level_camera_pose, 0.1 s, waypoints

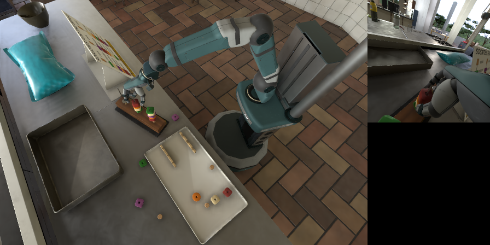R -226 679 436, -8 94 -33, -97 0 24, 31, tips 15 15 124, 15 78 125, 6 44 74. Camera 810, -1 90 44, 100 1 0
R444670359492594467403500524031t500500500i500500500m500500500

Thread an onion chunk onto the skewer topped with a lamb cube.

R446657360491594467403499523031
